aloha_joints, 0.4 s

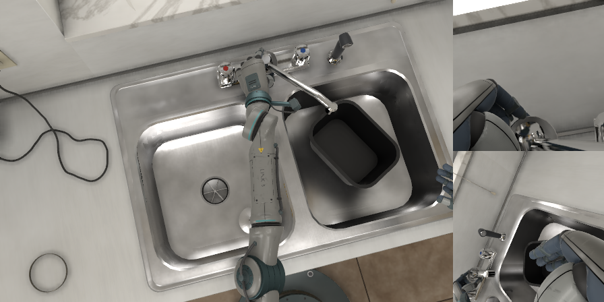R joints 144 107 89 134 70 97 -73, 411 -292 253, 66 73 -18, 48 -60 -64, 93, tips 15 -10 122, 21 103 119, 4 105 123, -13 105 119, -28 101 98. L joints 95 -21 -39 8 48 -19 34, 848 -73 65, 48 -48 -74, -87 -18 -45, 28, tips 13 -13 122, 16 -79 123, 7 -32 71, -8 -29 64, -17 -31 57. Torso joints 697. Camera 432 170 1133, 20 -6 -98, -31 -95 0
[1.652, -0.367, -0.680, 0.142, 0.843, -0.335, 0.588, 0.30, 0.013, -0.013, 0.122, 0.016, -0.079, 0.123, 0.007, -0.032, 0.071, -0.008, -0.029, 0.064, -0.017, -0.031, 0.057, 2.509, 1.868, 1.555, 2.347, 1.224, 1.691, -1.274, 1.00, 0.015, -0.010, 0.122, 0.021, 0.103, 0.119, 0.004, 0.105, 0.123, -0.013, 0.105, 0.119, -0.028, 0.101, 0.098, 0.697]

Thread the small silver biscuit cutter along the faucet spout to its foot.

[1.662, -0.376, -0.665, 0.173, 0.853, -0.326, 0.568, 0.33, 0.013, -0.010, 0.122, 0.016, -0.083, 0.123, 0.007, -0.033, 0.071, -0.008, -0.029, 0.064, -0.016, -0.031, 0.058, 2.509, 1.864, 1.555, 2.345, 1.224, 1.690, -1.273, 1.00, 0.015, -0.010, 0.122, 0.021, 0.103, 0.119, 0.004, 0.105, 0.123, -0.013, 0.105, 0.119, -0.028, 0.101, 0.098, 0.697]
